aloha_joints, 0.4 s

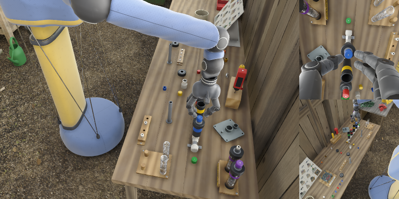R joints 100 52 -123 79 -68 11 -60, 822 -557 198, -3 0 -100, -100 4 3, 27, tips 0 -26 177, 15 22 178, -15 25 178. Torso joints 869. Base. Camera 720 -1337 1019, -11 70 -70, 99 16 0
[1.747, 0.906, -2.139, 1.382, -1.189, 0.191, -1.049, 0.18, 0.000, -0.026, 0.177, 0.015, 0.022, 0.178, -0.015, 0.025, 0.178, 0.869, 0.000, 0.000, 0.000]

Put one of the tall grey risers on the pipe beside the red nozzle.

[1.766, 0.981, -2.134, 1.630, -1.189, 0.098, -0.894, 0.20, 0.000, -0.026, 0.177, 0.015, 0.026, 0.178, -0.015, 0.026, 0.178, 0.871, 0.000, 0.000, 0.000]
